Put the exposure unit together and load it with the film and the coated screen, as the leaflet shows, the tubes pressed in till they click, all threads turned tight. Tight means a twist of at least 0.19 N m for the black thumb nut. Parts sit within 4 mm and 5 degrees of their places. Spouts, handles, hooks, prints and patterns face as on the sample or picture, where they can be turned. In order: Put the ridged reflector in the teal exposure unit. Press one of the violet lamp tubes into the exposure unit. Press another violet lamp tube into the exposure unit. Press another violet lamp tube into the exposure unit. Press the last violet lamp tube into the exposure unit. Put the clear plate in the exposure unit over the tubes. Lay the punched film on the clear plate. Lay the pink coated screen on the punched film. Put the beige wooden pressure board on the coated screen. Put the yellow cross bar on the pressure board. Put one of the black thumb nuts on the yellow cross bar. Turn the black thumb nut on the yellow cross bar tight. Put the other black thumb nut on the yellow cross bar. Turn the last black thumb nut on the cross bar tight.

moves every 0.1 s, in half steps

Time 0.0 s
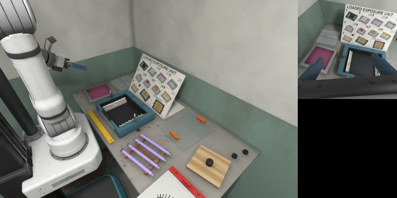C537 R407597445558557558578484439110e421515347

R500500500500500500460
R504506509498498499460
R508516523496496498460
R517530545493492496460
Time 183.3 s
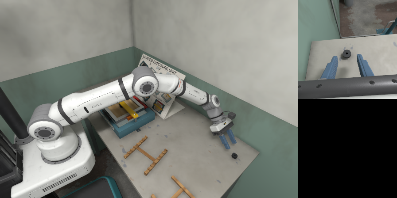C537 R596669373542571444420499440044e493582386

R505510496
R509520491
R514536482
R517544480
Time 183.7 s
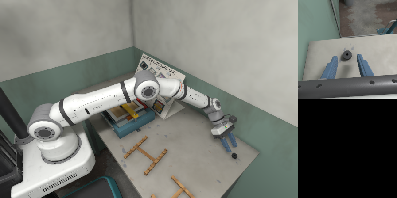C537 R599674370542571444420499440044e494586385

R516542479
R513532484
R510520490
R506516494
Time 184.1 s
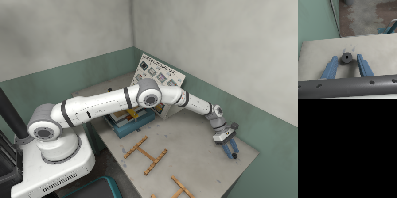C537 R601680367542571444420499440044e496594383

R502508496
hold
hold
R500498500500500500460
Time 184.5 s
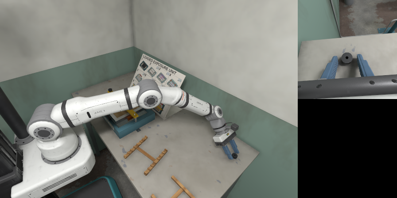C537 R601681367542571444420499440044e496595383

R500500500500500500460
R500500500500500500460
R500500500500500500467
hold
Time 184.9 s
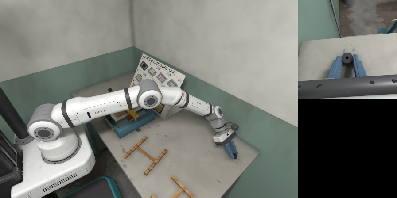C537 R601681367542571444420499440025e496595383

hold
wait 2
R498484499
R495468502
R469454511500498500500
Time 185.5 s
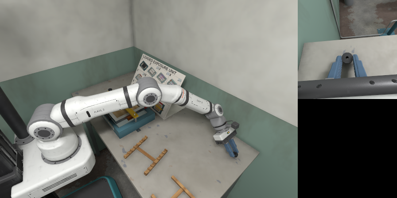C537 R601677367542571444420499440025e496593383

R440452523500496500500
R416458535500494500500
R405470538500494500500
R401478538499494502500
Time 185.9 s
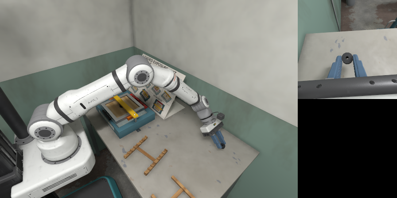C537 R583669374545571446423500436025e488571386

R398480539499496502500
R398480539500496500500
R400478540500496500500
R400478540501494503500
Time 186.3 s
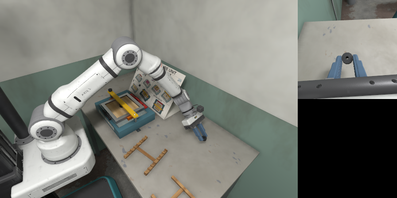C537 R562665383547571447426500433025e477556391

R400478540501494503500
R400480540500494500500
R400480540500496500500
R400480540499496502500
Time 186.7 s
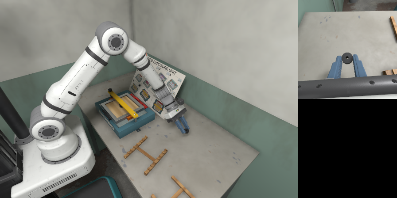C537 R541660391549571450429500430025e465544395

R400478540499494502500
R400478540500494500500
R400478540500496500500
R400478540499496502500
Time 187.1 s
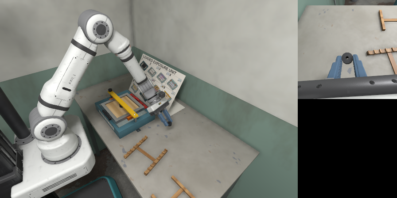C537 R520656399551571451432500427025e452535399

R402480541501494503500
R402480541501494503500
R400478540500496500500
R400478540500494500500
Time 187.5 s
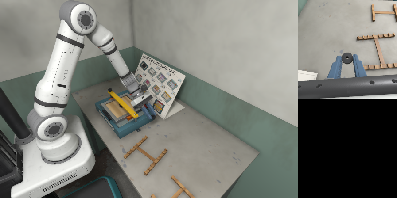C537 R499651408553571454435500424025e438529402

R402478541500494500500
R402480539499496502500
R410482538499496502500
R435494529
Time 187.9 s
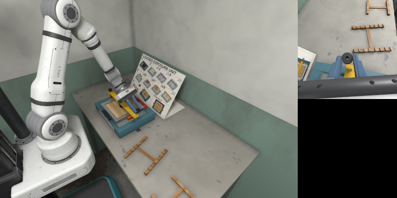C537 R480647416555571456438499421025e425524403

R462506516
R485508508
hold
R499500502502498501500
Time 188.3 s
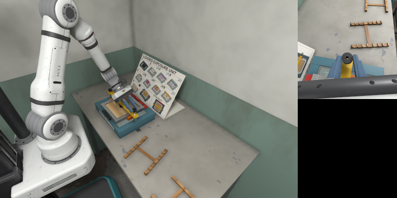C537 R476648417555571456438499422025e423524404

hold
R500500500500500500500
R500500500
R499508502
R499518502
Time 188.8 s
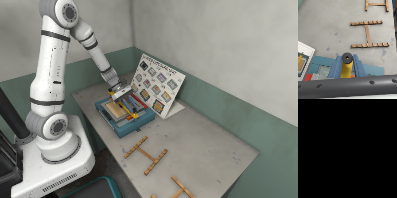C537 R476649417555571456438499421025e423525405

R502522501
R502520501
R500514500
R498510499
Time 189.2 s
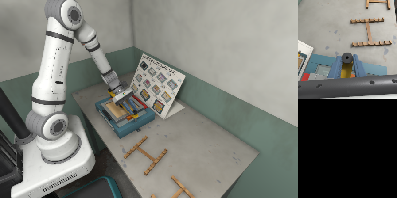C537 R476653417555571456438499421025e425527408

hold
R500502500
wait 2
R500502500500500500510
hold
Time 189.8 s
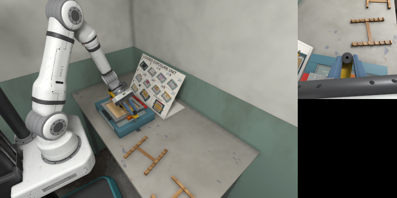C537 R476653417555571456438499421025e425527408

hold
hold
hold
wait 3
R501500498508500511500
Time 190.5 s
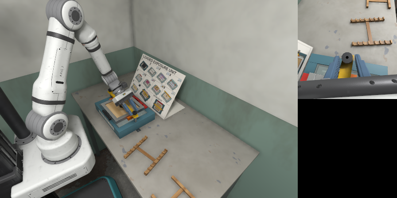C537 R476654417554572456438499421035e425527409

R501500498517500523500
R502500496522500527500
R501500498522500527500
R500502500521500529500
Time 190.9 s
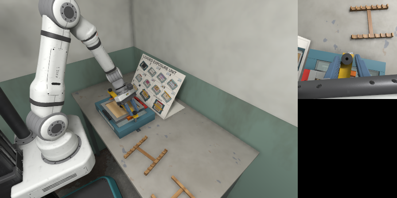C537 R477654417539587468438499421035e426523399

R500502500523500530500
R500502500523500528500
R500502500522500527500
R500502500521500529500
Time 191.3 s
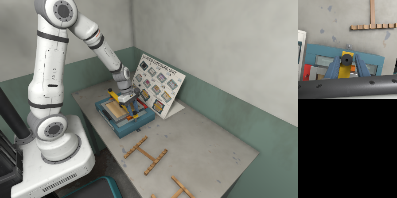C537 R476654417520597484438499421035e428520391

R499502502521500529500
R499502502523500528500
R499502502522500527500
R499502502514500516500
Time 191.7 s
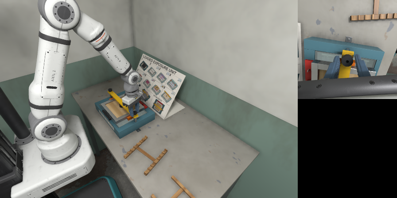C537 R477655417500600499438500422035e432520386

hold
hold
R498500499500498500465
hold
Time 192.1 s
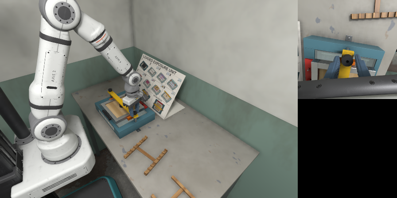C537 R476655417500600500439500421034e433520386

hold
hold
hold
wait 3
R500500500499546502500
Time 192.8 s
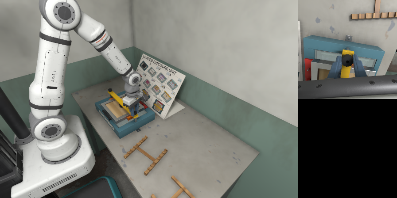C537 R476655417500600500439500421025e433520386

R500500500499590502500
R500500500500608500500
R500500500500610500500
R500500500500610500500
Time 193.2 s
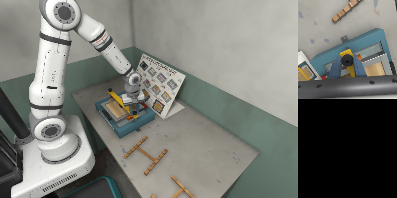C537 R476655417500600500402500480025e433521386

R500500500500610500500
R500500500502610501500
R500500500502612501500
R500500500500612500500
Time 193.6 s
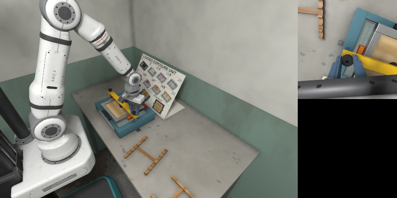C537 R476655417500600500417500556025e433521386

R500500500500610500500
R500500500502610501500
R500500500502610501500
R500500500500610500500
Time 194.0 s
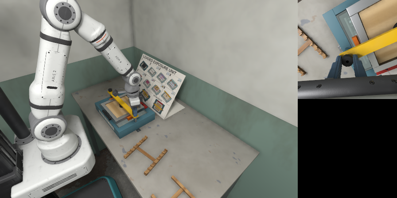C537 R476655417499600500483500599025e433521386

R500500500500612500500
R500500500502612501500
R500500500502610501500
R500500500500610500500
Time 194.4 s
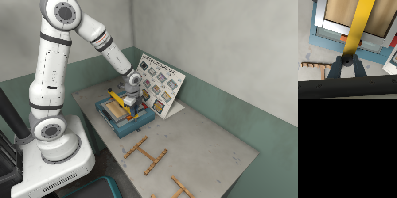C537 R476655417499600500559501581025e433521386

R500500500500610500500
R500500500500610500500
R500500500501610498500
R500500500501610498500
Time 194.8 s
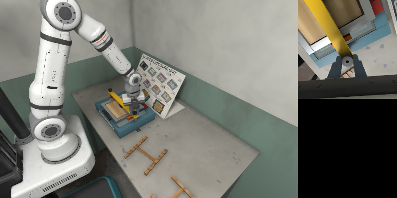C537 R476655417499600500599501514025e433521386

R500500500500612500500
R500500500500612500500
R500500500500604500510
R500500500500566500506
